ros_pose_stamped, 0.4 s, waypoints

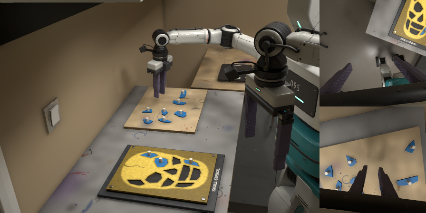R 432 -586 72, 6 -6 -100, -75 -66 -1, 34. L 374 234 289, 0 0 -100, 0 -100 0, 128. Base. Camera 754 873 779, -19 -87 -46, -97 24 -6
right_pose: {position: {x: 0.4316, y: -0.5858, z: 0.0721}, orientation: {x: 0.910, y: -0.412, z: 0.041, w: 0.015}}
right_gripper: {position: 0.0336}
left_pose: {position: {x: 0.3738, y: 0.2338, z: 0.2893}, orientation: {x: 1.000, y: 0.001, z: 0.000, w: 0.001}}
left_gripper: {position: 0.1280}
base: {forward: 0.0000, left: 0.0000, turn_left: 0.000}

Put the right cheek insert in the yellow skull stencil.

right_pose: {position: {x: 0.3953, y: -0.7319, z: 0.0661}, orientation: {x: 0.937, y: -0.344, z: 0.056, w: 0.023}}
base: {forward: -0.0001, left: 0.0001, turn_left: 0.000}
